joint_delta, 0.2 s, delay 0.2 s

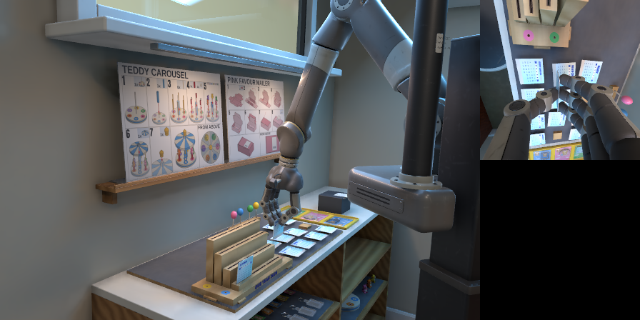R joints -21 34 4 126 -10 14 -13, 487 194 111, 14 8 -99, 76 63 16, 0, tips 0 -14 175, 30 6 178, 0 6 178, -30 6 178. Torso joints 801. Base. Camera -671 697 478, 94 -30 -14, -30 -95 3

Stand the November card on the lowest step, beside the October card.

R309443414625533424626500t500507497i500496499m500495498r500496499
